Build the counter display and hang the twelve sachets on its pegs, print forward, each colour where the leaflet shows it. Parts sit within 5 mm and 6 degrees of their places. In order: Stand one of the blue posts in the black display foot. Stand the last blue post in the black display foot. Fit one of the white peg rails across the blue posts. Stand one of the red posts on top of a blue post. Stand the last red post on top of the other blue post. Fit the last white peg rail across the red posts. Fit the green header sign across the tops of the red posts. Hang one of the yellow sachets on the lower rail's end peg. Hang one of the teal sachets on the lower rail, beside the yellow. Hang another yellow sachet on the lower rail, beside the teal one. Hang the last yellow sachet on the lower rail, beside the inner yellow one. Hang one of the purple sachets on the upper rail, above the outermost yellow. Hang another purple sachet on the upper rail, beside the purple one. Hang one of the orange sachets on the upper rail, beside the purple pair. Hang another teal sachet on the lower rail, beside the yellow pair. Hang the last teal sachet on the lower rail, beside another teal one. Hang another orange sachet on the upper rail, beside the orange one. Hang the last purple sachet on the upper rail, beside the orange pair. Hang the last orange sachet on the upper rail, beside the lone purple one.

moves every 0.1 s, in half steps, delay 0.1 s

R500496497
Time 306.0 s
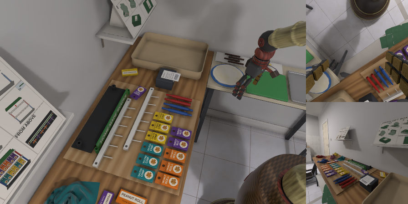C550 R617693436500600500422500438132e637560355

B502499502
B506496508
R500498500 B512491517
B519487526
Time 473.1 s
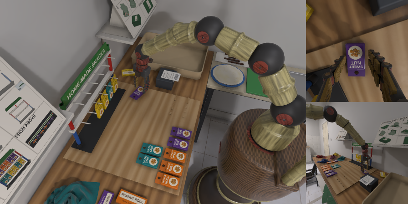C550 R486751494495600504583507444059e558618440

R500528500
R502514498
R500502498
R500498498
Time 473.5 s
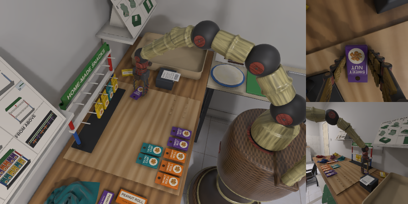C550 R486756494494600504583507444059e557621441

hold
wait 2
R502496498500502500486
hold
hold
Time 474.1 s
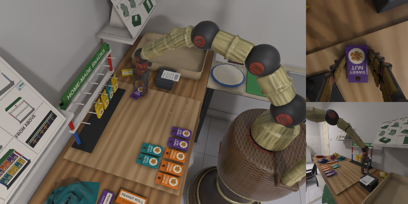C550 R486756494494600505582507444059e557621441

hold
hold
hold
hold
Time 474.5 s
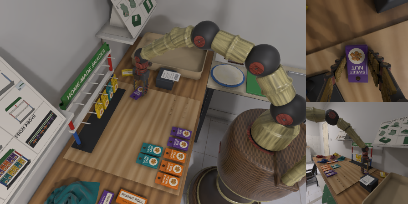C550 R486756494494600504582507443053e557621441

hold
hold
hold
R504492496
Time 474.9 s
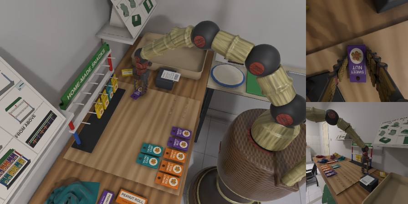C550 R486756494494600505582507443046e557621441

R508484496
R514464492502500502500
R522442487504504504500
R523432479506510510500
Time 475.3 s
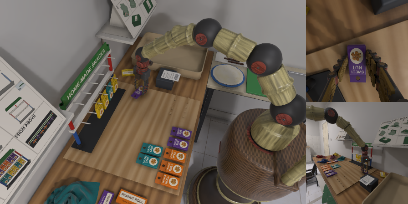C550 R488750493493600506582509443046e559615439

R517436473509520518500
R505446468511528526500
R497448462513536534500
R489446462513540542500
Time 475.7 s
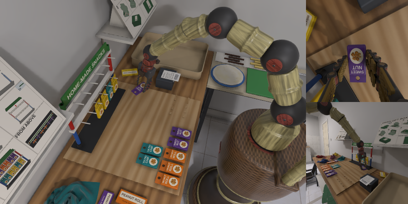C550 R490739488478596516567527431046e568601431

R483440466511542548500
R477438475508542552500
R473436481506542554500
R472438485502538556500
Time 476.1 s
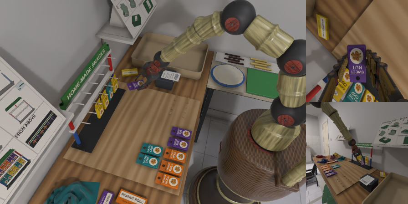C550 R485728482453582532530549418046e576591421

R470436487498536558500
R468434489494532562500
R466432489490526564500
R466436491486518562500
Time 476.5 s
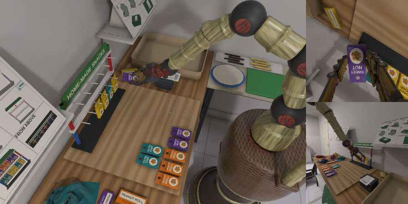C550 R479715480432559543489550414046e580590416

R466438491480508563500
R468442491478498561500
R470444491476490561500
R468450495476490557500
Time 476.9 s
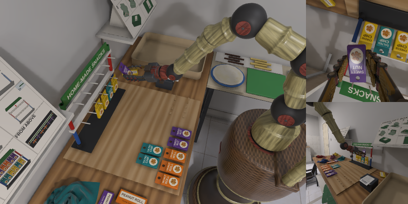C550 R472703478413533537471527408046e581594419

R466462499478492553500
R466476503483496545500
R470488507489496536500
R476494507493498528500
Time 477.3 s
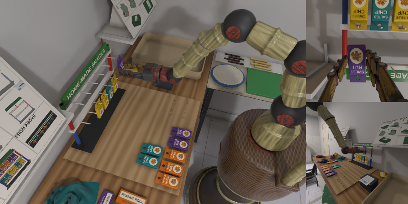C550 R465698478405508531469505405046e576603424

R486498506495498518500
R492496502498498510500
hold
hold
